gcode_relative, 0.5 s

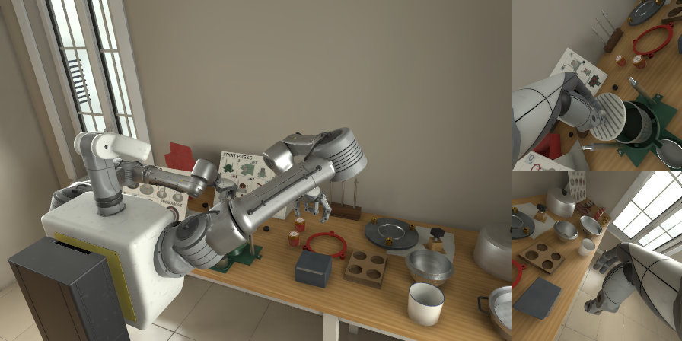R 522 -363 340, 0 1 -100, 1 -100 -1, 69, tips 12 8 134, 26 93 135, 7 93 135, -11 44 71. L 628 34 239, 6 17 -98, -94 33 0, 2, tips 16 -37 135, 17 -63 136, 7 -49 70, -11 -45 62. Base. Camera -455 -686 995, 80 43 -43, 44 -89 -6

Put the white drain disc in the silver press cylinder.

T1 G91 G1 X0.2 Y0.4 Z0.1 A0.0 B0.0 C0.0 S69.0
T2 G91 G1 X-1.9 Y-3.0 Z-47.2 A0.0 B0.0 C0.0 S0.3
